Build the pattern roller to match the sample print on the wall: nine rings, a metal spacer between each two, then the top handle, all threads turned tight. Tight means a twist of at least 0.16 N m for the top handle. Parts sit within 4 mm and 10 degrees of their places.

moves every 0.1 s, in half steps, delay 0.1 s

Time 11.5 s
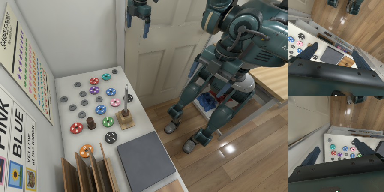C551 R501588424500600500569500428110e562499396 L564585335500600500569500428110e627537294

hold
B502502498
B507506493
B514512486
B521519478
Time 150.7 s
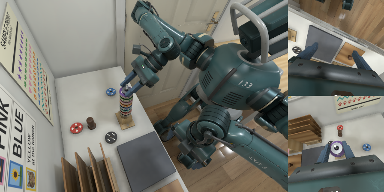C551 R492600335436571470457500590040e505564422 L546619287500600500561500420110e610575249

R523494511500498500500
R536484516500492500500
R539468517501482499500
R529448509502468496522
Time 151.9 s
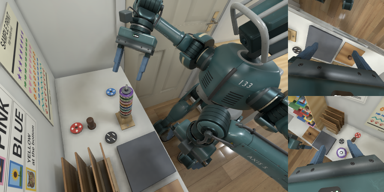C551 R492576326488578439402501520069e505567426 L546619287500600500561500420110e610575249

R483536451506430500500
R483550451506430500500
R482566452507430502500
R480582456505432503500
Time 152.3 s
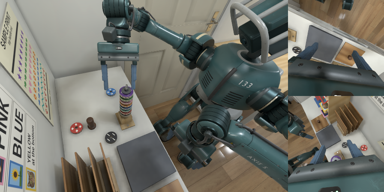C551 R488586316519581445405501469069e500573410 L546619287500600500561500420110e610575249

R477596465504438504500
R475610474503448503500
R474620488503460503500e499546456
R472626501500474503500e496548480
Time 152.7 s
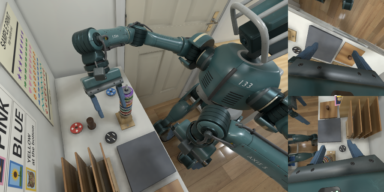C551 R483609310536583458424501435069e499582395 L546619287500600500561500420110e610575249

R472628514500486503500
R475628520
R480624523
R487608519500500500500
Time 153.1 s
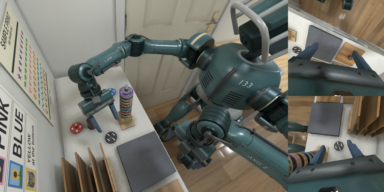C551 R478633313538584461428500430069e498594397 L546619287500600500561500420110e610575249

R498580507500498500500
R504548496500496500500
R504520496
hold
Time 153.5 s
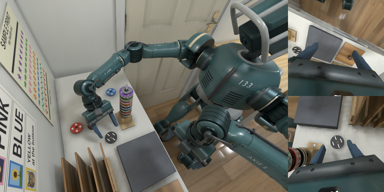C551 R477649314539584462430501429069e499600396 L546619287500600500561500420110e610575249

hold
hold
R506510492
R512522484
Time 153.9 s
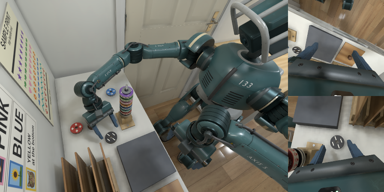C551 R478649314539584462430500429069e499600396 L546619287500600500561500420110e610575249

R515530481
R514532482
R509526486
R505518493499500501474
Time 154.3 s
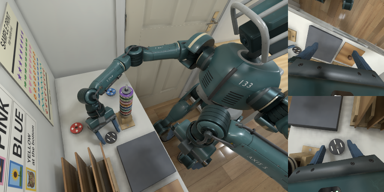C551 R480655310539584462430501429069e499603393 L546619287500600500561500420110e610575249

hold
R500502500
hold
hold
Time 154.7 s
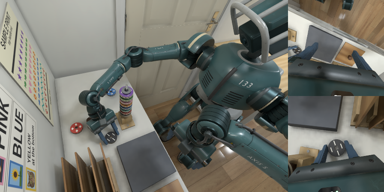C551 R481656310539584462430500429052e500604394 L546619287500600500561500420110e610575249

hold
R500496500
R499482501
R495460507500502500500
R482432522500506500500
R468412539501508499500
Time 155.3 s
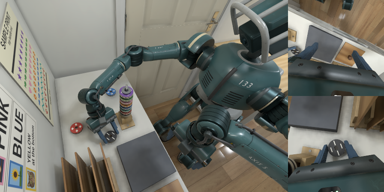C551 R479648312538584461428500430052e499600396 L546619287500600500561500420110e610575249

R458402553501508499500
R455400561500508500500
R458400567500510500500
R462398568500512500500e500450543
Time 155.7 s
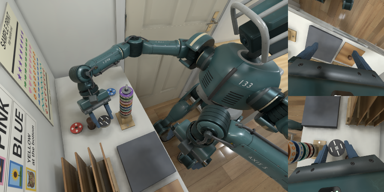C551 R470627324535584458424500435052e498591405 L546619287500600500561500420110e610575249

R472398568501514501500
R486398569501516501500
R507400568500520500500
R527402567501524499500
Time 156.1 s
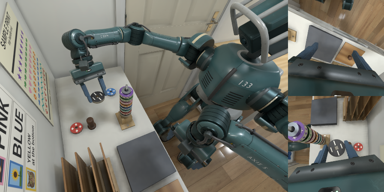C551 R467608337530584455417499444052e499582417 L546619287500600500561500420110e610575249

R555412556501526499500
R575428543500528500500
R588452524500528500500
R589470504501526499500
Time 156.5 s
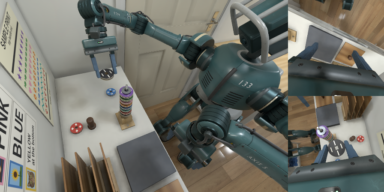C551 R482590349519584449407499464052e504579434 L546619287500600500561500420110e610575249

R565486486501518499500e510490520
R534494475500510500500e503488500
R513500481
hold
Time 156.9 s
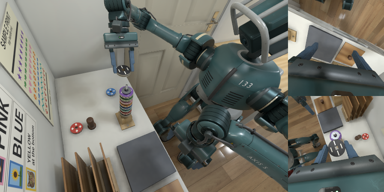C551 R491588345514584448404500473052e505577436 L546619287500600500561500420110e610575249

hold
hold
R505502482
R512502463
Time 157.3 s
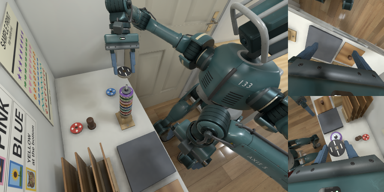C551 R492588343515584448404500473052e505577435 L546619287500600500561500420110e610575249

R516504451
R513506454
R508510466
R505512482
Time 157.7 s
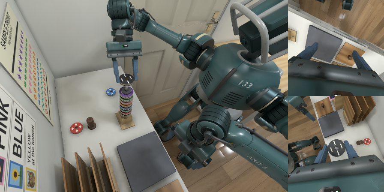C551 R494589335515584448404500472052e503575428 L546619287500600500561500420110e610575249

R503514495
R500518500
R499532501
R500540500
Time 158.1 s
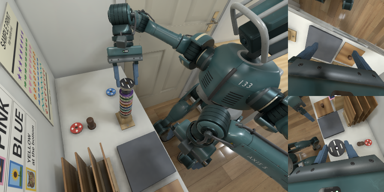C551 R494595334514584448404500472052e502577429 L546619287500600500561500420110e610575249

R500532500
R500520500
R500508500
hold
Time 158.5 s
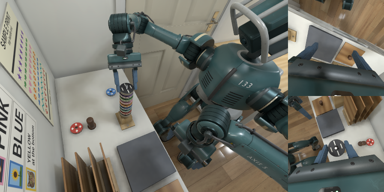C551 R494598334514584448404499473052e502579430 L546619287500600500561500420110e610575249

hold
R500504500501500499510
R500504500501500499507
hold
hold
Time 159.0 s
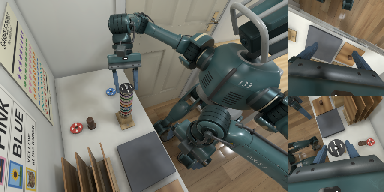C551 R494599334515584448404500473059e502580430 L546619287500600500561500420110e610575249

R500498503500500500507
R493496519
R485494540501498501492
R467500559507490507500
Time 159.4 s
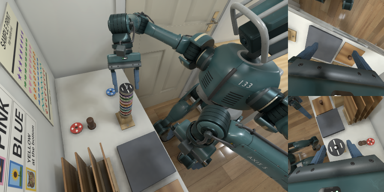C551 R493598337515584448404500472065e503580433 L546619287500600500561500420110e610575249

R446512566513482515500e509498522
R421534546521470521500
R403552517528460526500
R399570480531458526500
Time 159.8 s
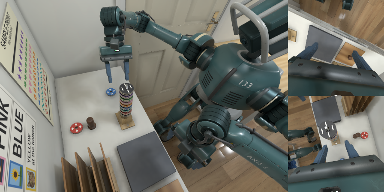C551 R477604348511592464412492453055e502580430 L546619287500600500561500420110e610575249

R406578454531460523500
R425584436530462519500
R438590424527464516500
R451594420526466514500
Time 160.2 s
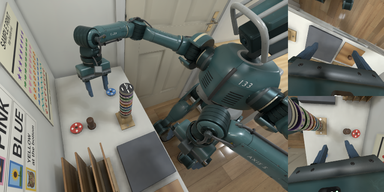C551 R460621336505599487430495428055e499581404 L546619287500600500561500420110e610575249

R466592428522470513500
R480578451515480508500
R492558475508490506500
R496530490503496503500
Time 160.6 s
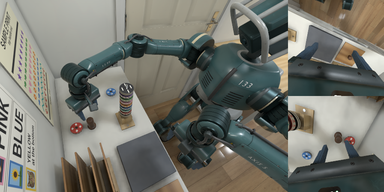C551 R455637326501600500442500418055e501586384 L546619287500600500561500420110e610575249

hold
R500502497
hold
R500502500
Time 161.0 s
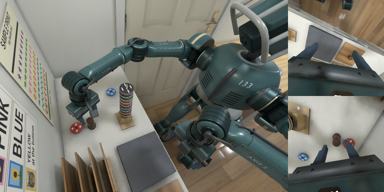C551 R455639325500600500443500418055e501587384 L546619287500600500561500420110e610575249

R500512500
R499524499
R499536499
R499542499
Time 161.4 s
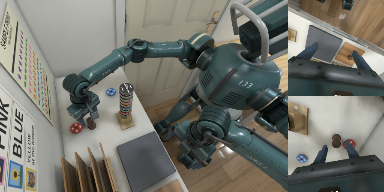C551 R455644325500600500443501418055e501589383 L546619287500600500561500420110e610575249

R499544499
R499540499
R500532500
R500520500
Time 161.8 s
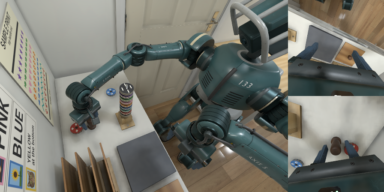C551 R455652325500600500443500418055e501593383 L546619287500600500561500420110e610575249

R500510500
hold
hold
R500500500500500500464
hold
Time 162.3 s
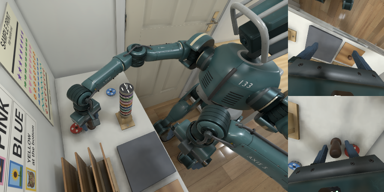C551 R455653325500600500443500418055e501594383 L546619287500600500561500420110e610575249

hold
hold
hold
hold
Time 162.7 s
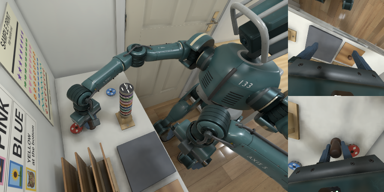C551 R455653325500600500443500418029e501594383 L546619287500600500561500420110e610575249

hold
hold
R500482500500498500500
R503460500500494500500
R507428502499480501500
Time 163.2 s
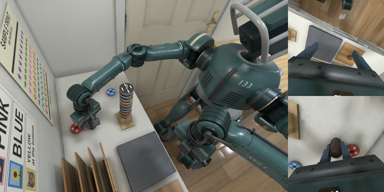C551 R455650325500600500444500417028e501592383 L546619287500600500561500420110e610575249

R513402502499466501500
R520386504500454500500
R525384504501450499500
R530384503501446499500
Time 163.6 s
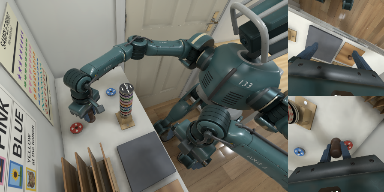C551 R459626326500600500472500404028e501582386 L546619287500600500561500420110e610575249

R535388504500444500500e511440509
R540390502500442500500
R545392506499442499500
R553398506500440497500e516448510
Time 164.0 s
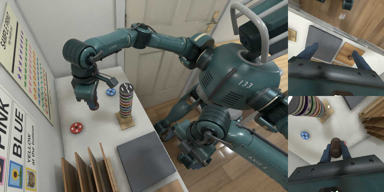C551 R466605326499600500509500400028e504570388 L546619287500600500561500420110e610575249

R559406509500440500500e520438517
R570418510500440500500e524432527
R573436513501446499500e522444531
R556466512501458499500e511470525
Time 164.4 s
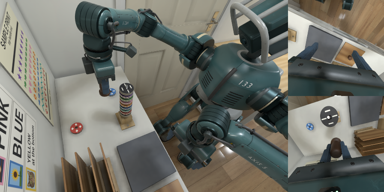C551 R480587328499600500551500414028e508556393 L546619287500600500561500420110e610575249

R531492508500474497500
R513504502499488499500
R503502500500496500500
R500500500
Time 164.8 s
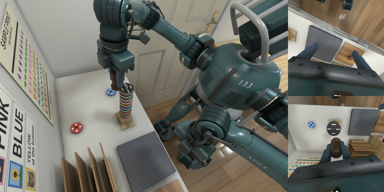C551 R486584329500600500565500424028e508556396 L546619287500600500561500420110e610575249

hold
R501502501
R516502512e501492523
R530502525e503484540
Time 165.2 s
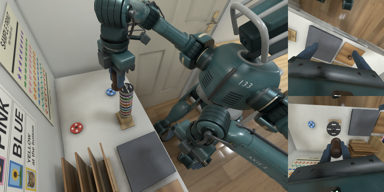C551 R487585330500600500565500424028e508555397 L546619287500600500561500420110e610575249

R536502532e503486546
R532504530
R519508518
R508508506
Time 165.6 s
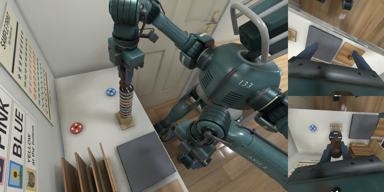C551 R493586336500600500565500424028e508554405 L546619287500600500561500420110e610575249

R503510500
R500510500
R499512501
R500512500
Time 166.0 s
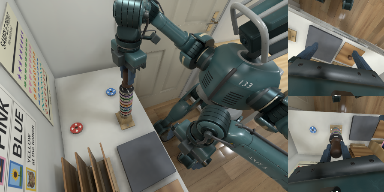C551 R494587336500600500565500424028e508555406 L546619287500600500561500420110e610575249

R500508500
hold
hold
R500500500
R500500500500508500500
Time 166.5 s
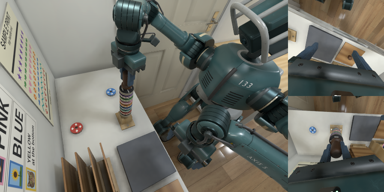C551 R494589336500600500565500424028e508555406 L546619287500600500561500420110e610575249

R500504500500548500500
R500506500501590501500
R500506500501610501500e511482504
R500506500501614501500
